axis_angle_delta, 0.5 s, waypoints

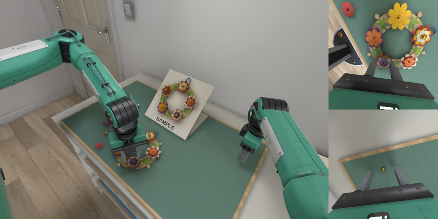R 744 -264 49, 0 0 -100, -100 -4 0, 64. L 429 14 56, -1 0 -100, 91 -41 -1, 38. Base. Camera 266 -315 574, 53 54 -65, 72 -70 1

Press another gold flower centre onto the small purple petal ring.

right position: 0.0 0.1 0.0; rotation: -0.99 -0.10 -0.05 0.1
left position: 0.0 17.9 0.6; rotation: -0.02 -0.11 -0.99 3.8
base: 0.0 0.0 0.0
